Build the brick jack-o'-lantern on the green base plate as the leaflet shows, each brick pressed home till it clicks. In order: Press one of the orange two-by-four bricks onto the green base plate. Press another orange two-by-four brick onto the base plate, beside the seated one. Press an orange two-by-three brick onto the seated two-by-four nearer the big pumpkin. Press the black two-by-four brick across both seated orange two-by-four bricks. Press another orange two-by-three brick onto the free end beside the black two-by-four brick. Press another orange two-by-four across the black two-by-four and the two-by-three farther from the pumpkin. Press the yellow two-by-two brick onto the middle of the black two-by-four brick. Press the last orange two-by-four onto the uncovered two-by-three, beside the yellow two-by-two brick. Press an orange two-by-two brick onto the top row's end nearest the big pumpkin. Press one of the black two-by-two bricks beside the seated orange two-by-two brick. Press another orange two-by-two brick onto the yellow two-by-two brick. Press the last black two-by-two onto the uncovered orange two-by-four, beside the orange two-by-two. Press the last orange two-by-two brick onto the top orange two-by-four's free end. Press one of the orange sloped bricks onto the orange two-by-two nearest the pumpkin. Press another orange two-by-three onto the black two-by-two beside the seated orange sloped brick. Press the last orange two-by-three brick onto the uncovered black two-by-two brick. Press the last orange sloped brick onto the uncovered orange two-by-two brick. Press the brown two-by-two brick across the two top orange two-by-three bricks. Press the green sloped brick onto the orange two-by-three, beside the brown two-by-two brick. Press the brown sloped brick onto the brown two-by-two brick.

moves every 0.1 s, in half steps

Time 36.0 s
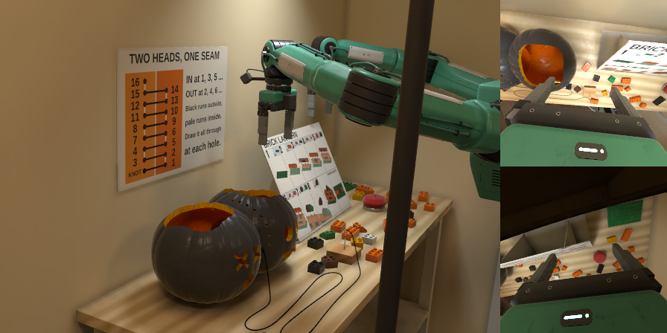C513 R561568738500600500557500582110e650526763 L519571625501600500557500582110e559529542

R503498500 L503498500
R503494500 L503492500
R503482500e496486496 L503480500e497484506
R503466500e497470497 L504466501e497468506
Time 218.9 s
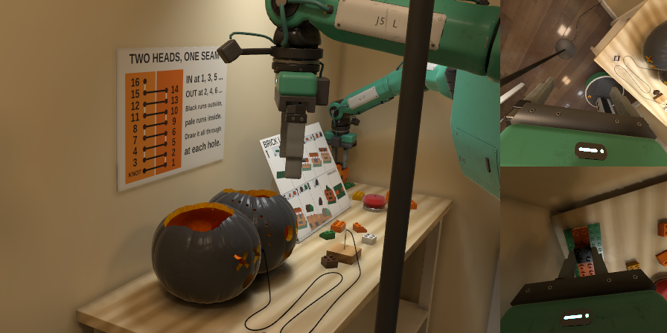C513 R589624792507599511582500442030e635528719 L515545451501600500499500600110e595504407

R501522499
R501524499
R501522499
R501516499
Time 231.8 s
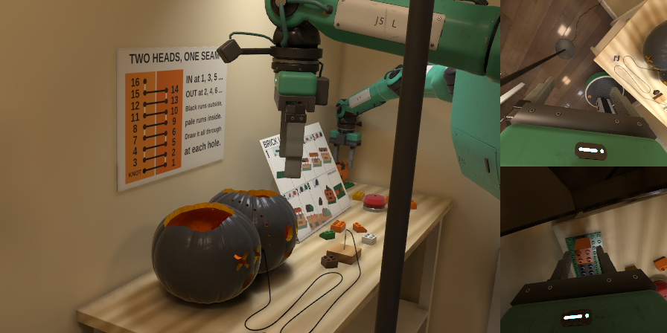C513 R594625799500600500582500443049e625535718 L515545451501600500499500600110e595504407

R503496497
R503498494
R501484493
R500462494
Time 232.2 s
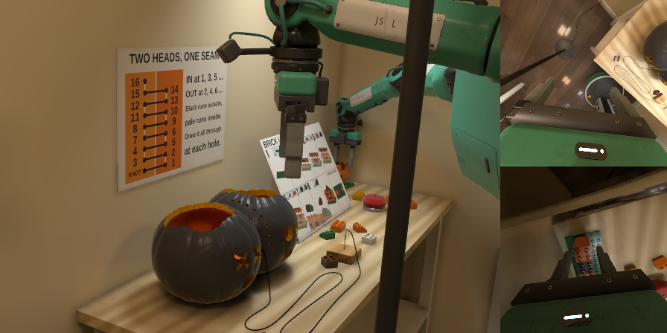C513 R593623798500600500582500443049e627534718 L515545451501600500499500600110e595504407

R508448480499502501500
R515446451497508500500
R518454430500512500500
R519474411501512501500
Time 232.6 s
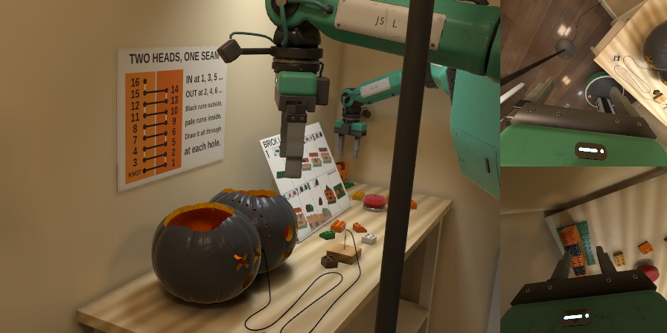C513 R596613787499600500578500438049e647525719 L515545451501600500499500600110e595504407

R520492399500512500500
R521504394500514500500e583472481
R522512396499514501500e569478482
R525514396497514500500e559478481
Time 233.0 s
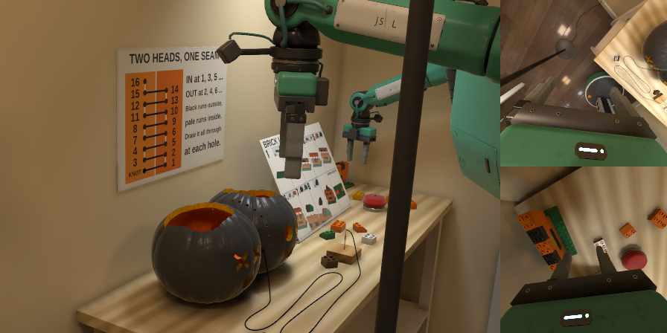C513 R601614764499600501572501430049e666518715 L515545451501600500499500600110e595504407

R522516396497514500500
R518516394499514501500
R514516393497514500500
R510516395499514499500e522480488
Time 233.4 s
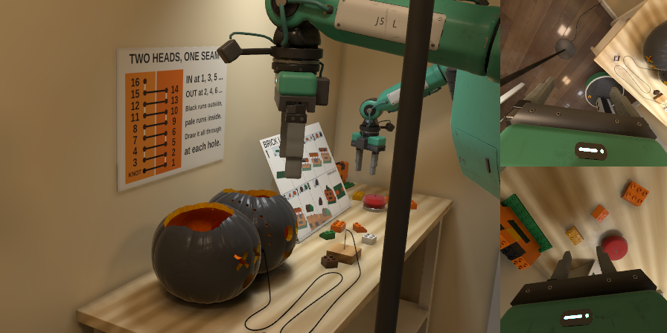C513 R604617742499600500564501423049e675512711 L515545451501600500499500600110e595504407

R504516395499514499500e512488492
R498516395497514500500e503490497
R493516396499514501500e497494500
R486516397500514500500e486504506
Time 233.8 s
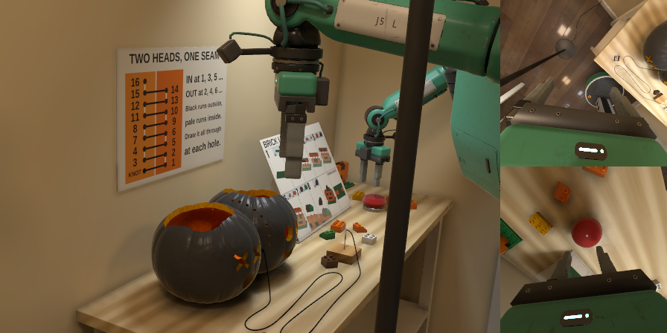C513 R603621719499600501555501417049e677510710 L515545451501600500499500600110e595504407

R479514399500514500500e479508511
R473514399499514501500e467510516
R473516399497514500500e458520519
R472514401499514499500e451528520
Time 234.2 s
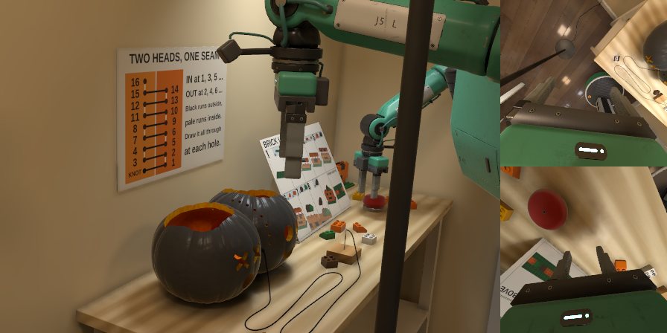C513 R597625697500600500546500411049e670512713 L515545451501600500499500600110e595504407

R469514401500514500500e444530522
R470516402500514500500e436534523
R471516408499514501500
R474518416499514501500
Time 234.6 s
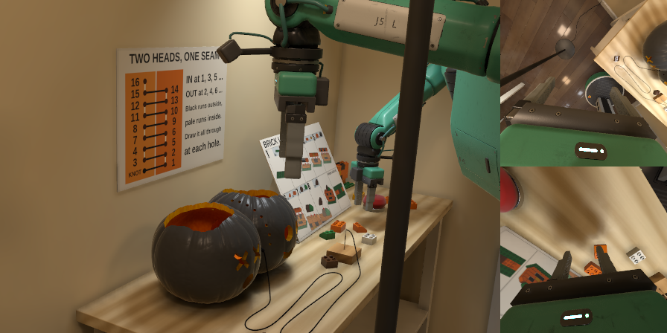C513 R590628676499600500536501407049e657520717 L515545451501600500499500600110e595504407

R481520429500514500500
R485520448500514500500
R492514468500510500500
R498506487
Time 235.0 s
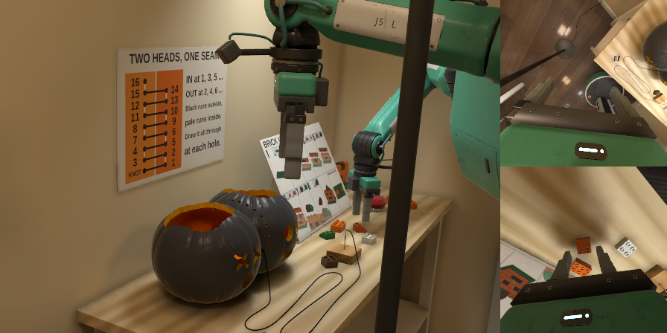C513 R587632666500600501528501404049e644525719 L515545451501600500499500600110e595504407

hold
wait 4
R501500501
hold
R501500501
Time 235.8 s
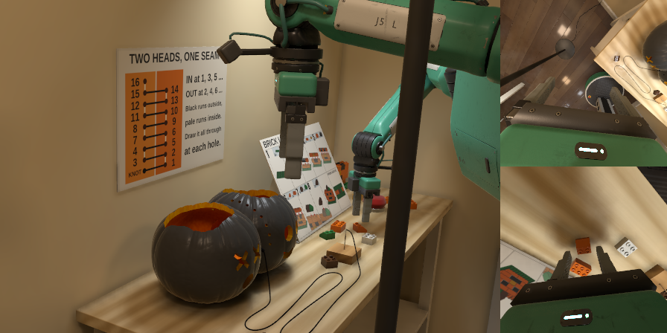C513 R587632667500600501528501404049e643526719 L515545451501600500499500600110e595504407

hold
hold
R503510500500502500500
R506522500
R504528501
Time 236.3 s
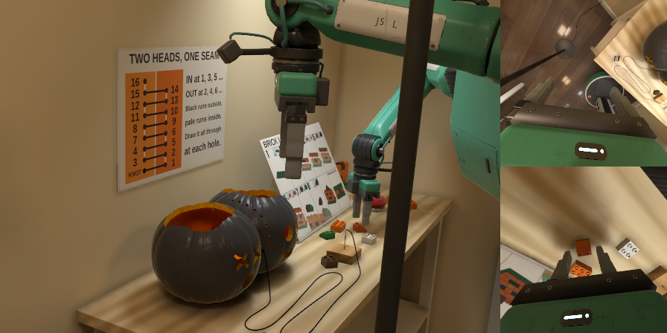C513 R587635667500600501527501404049e642526719 L515545451501600500499500600110e595504407

R501530501
R501522499
R501514499
hold
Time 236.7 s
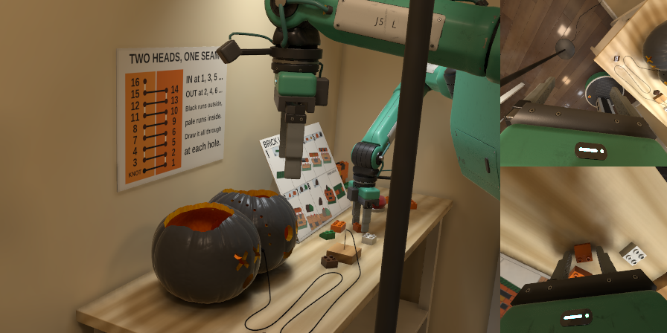C513 R587640667500600501527501404049e638528719 L515545451501600500499500600110e595504407

hold
R503498500500500500460
R503498500500500500460
R501498501499500501460
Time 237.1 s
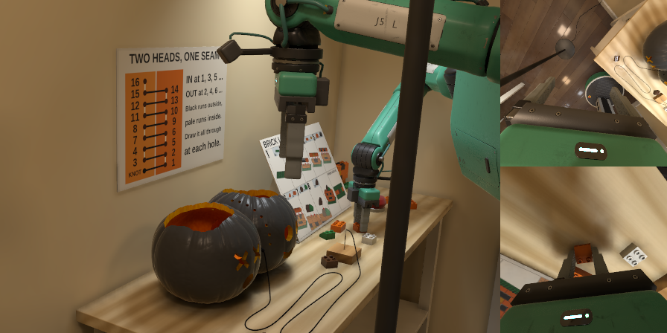C513 R587640667500600501527500404031e638528719 L515545451501600500499500600110e595504407

R500500500499500501490
R501500499500500500490
R501498499500500500490
hold
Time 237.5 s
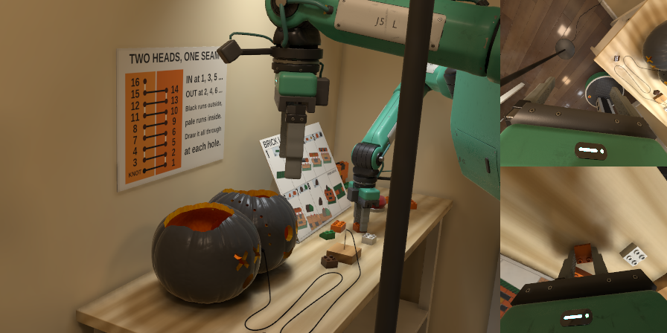C513 R587640667500600500527500404030e638528719 L515545451501600500499500600110e595504407

hold
R503500500
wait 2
R501492499
R501482501
R505468507
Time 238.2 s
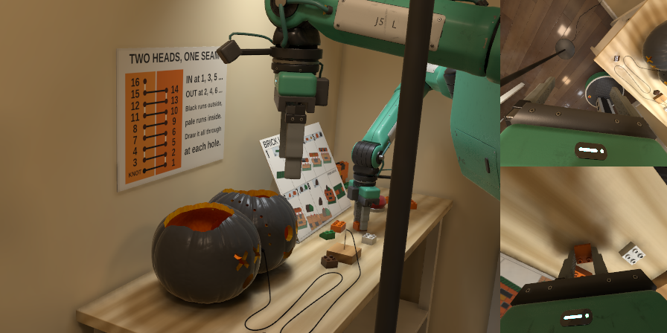C513 R587639667500600500527500404030e640527719 L515545451501600500499500600110e595504407

R508458512500502500500
R517456526501516501500
R527460547501530501500e575472490
R538464568500542500500e594468483
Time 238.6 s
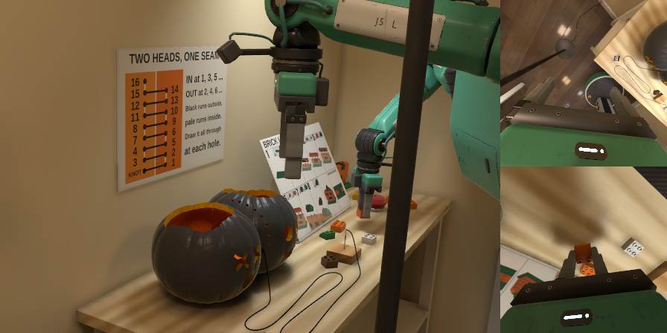C513 R591630673499600501516501401030e652521718 L515545451501600500499500600110e595504407

R547470582500552500500
R553478590500556500500
R554482595500556500500
R551484596501556501500e574478467
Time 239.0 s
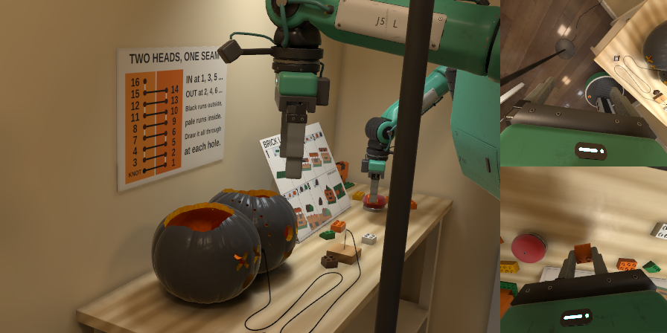C513 R601625692500600500475500403030e673513712 L515545451501600500499500600110e595504407

R551484596501556501500e565486468
R542484599501556501500e551488474
R531484602501556501500e532494483
R513484604503556500500e510504495
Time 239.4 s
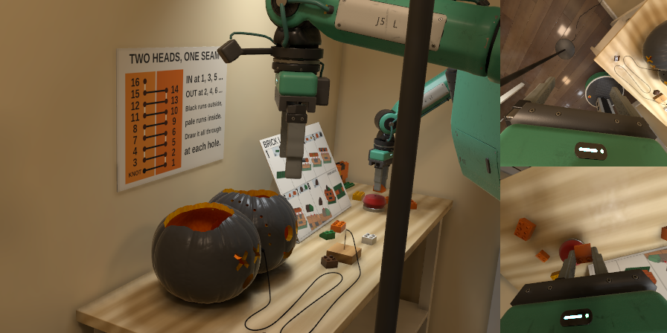C513 R610621714499600501436500423030e685511706 L515545451501600500499500600110e595504407

R497484603501556499500e495512506
R479484600500556500500e478518515
R462484598501556501500e460518523
R449486591503556500500e443522529
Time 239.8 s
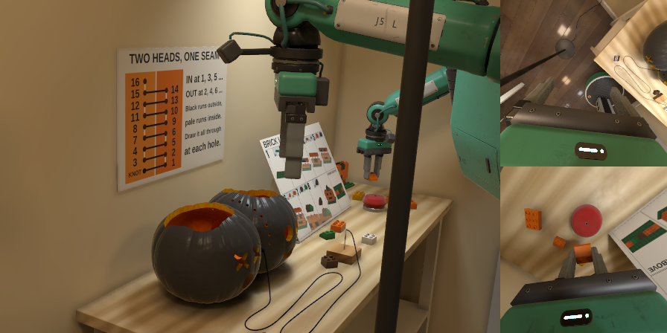C513 R606618737499600501410500457030e680514709 L515545451501600500499500600110e595504407

R438486585503556500500e438524530
R433486579503558500500e429528530
R431486578503558500500
R435488574503556500500
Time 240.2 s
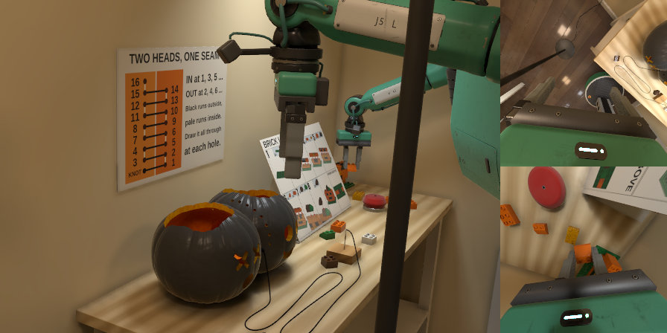C513 R591616755501600502400501500030e665520715 L515545451501600500499500600110e595504407

R441490568503556500500
R449494562503556500500
R454498553503554500500
R468504535503548500500
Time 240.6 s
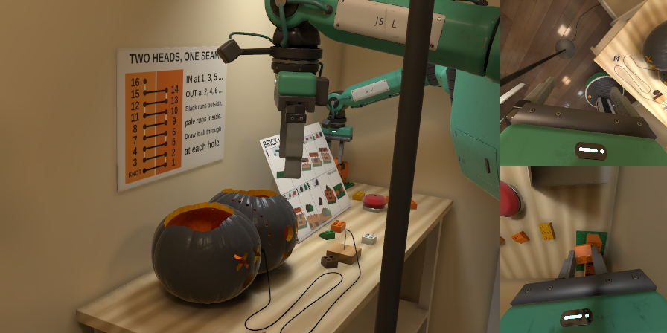C513 R579615769502600502409501541030e648524719 L515545451501600500499500600110e595504407

R484508520503538500500
R495506509501520501500
R499500501500506500500
hold
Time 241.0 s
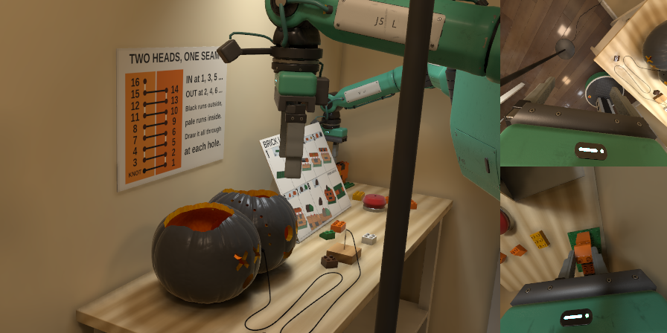C513 R576616772503600502418501557030e643525719 L515545451501600500499500600110e595504407

hold
hold
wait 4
R504496496
hold
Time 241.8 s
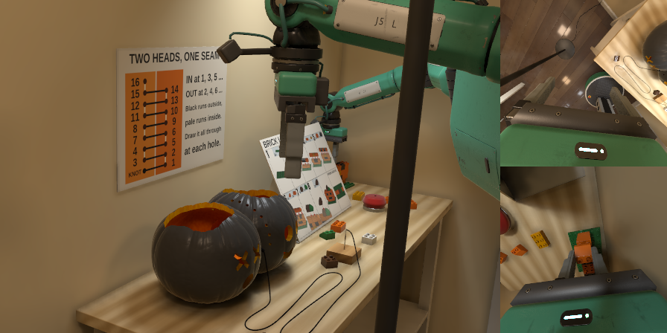C513 R576616772503600502418501557030e643525719 L515545451501600500499500600110e595504407

hold
hold
R499504499497500503500
R497510500496500504500
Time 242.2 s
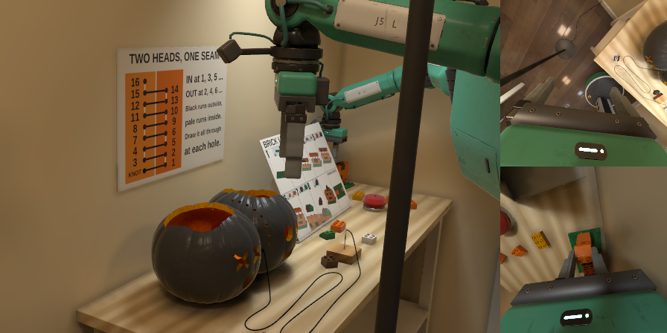C513 R576617772502600501418501557030e643525719 L515545451501600500499500600110e595504407

R499510501
R500506500
R500504497
R503504497
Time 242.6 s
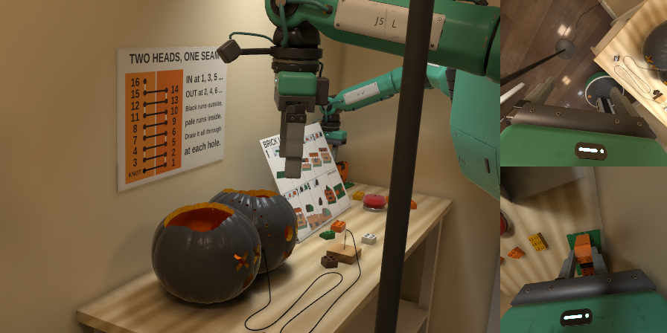C513 R575619772501600500418501557030e642526719 L515545451501600500499500600110e595504407

R503508497
R503514497
R503520497
R501522499
